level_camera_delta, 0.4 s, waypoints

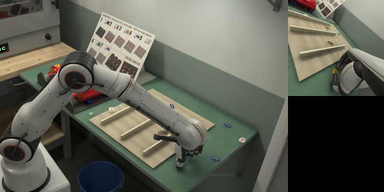R 214 952 994, 1 100 2, 23 -2 97, 5, tips 25 48 153, 26 86 155, 9 62 97, -14 57 86, -30 57 78. Base. Camera 949, 4 55 84, 100 -7 0

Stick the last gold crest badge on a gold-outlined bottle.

R466450529500490500495t500504499i501495499m500501494r499501495l500502496
